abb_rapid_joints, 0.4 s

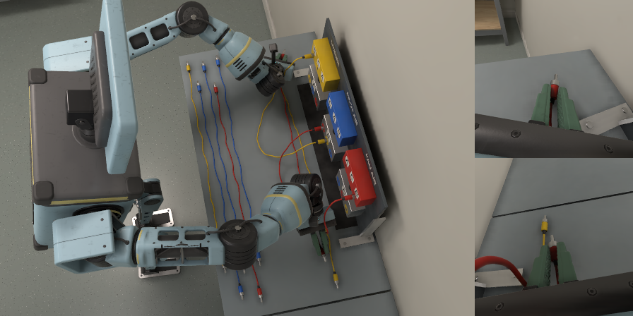R joints 112 15 -124 61 66 -97 -45, 623 -322 50, 10 -81 -58, -99 -11 -1, 11. L joints 112 25 -123 73 50 -85 -55, 651 353 40, 37 73 -58, 89 -46 0, 11. Torso joints 444. Base. Camera 375 -564 1553, 3 36 -93, 98 -18 -3
T_ROB_R: MoveAbsJ [112.3,14.7,-124.3,61.0,65.9,-96.8,-45.2], vmax, fine, tool0;
T_ROB_R: g_MoveTo 11.2;
T_ROB_L: MoveAbsJ [112.3,24.7,-123.0,72.6,49.7,-85.1,-55.1], vmax, fine, tool0;
T_ROB_L: g_MoveTo 11.3;
Set_torso [444.2];
Set_base [0.0,0.0,0.0];

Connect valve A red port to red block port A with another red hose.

T_ROB_R: MoveAbsJ [123.6,22.0,-125.4,80.6,62.8,-94.9,-49.2], vmax, fine, tool0;
T_ROB_R: g_MoveTo 0.0;
T_ROB_L: MoveAbsJ [125.9,34.7,-123.3,94.5,48.2,-86.0,-61.6], vmax, fine, tool0;
T_ROB_L: g_MoveTo 0.3;
Set_base [-0.2,0.0,0.0];
